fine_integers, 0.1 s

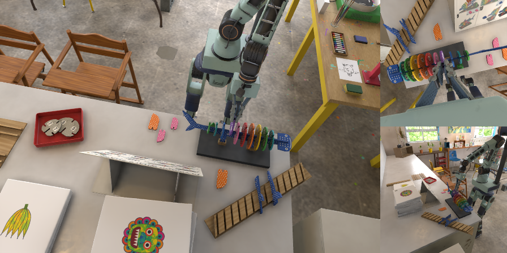R 461 62 224, 26 -1 -96, -2 -100 1, 5. Base. Camera 1120 -94 1100, -55 -1 -83, -15 98 9
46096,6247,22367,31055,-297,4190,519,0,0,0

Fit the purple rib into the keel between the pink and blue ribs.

46094,6247,22282,31052,-293,4207,2,-4,-24,0
